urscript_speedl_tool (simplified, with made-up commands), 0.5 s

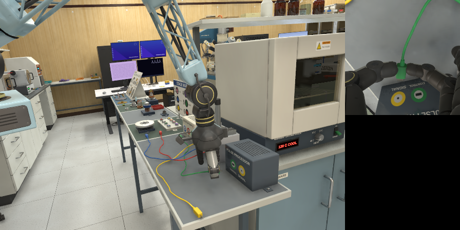R 104 408 704, 10 99 2, 1 -2 100, 12, tips 0 -20 157, 30 96 176, 0 15 160, -30 95 176. Camera 1308, -2 27 96, 100 8 0

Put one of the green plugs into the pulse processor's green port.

speedl(in_tool([-0.043, 0.032, 0.007, -0.07, 0.01, -0.67]), a=5)
rq_move(255)
set_thumb([0.000, 0.000, 0.000])
set_index([0.000, 0.000, 0.000])
set_middle([0.000, 0.000, 0.000])
set_ring([0.000, 0.000, 0.000])
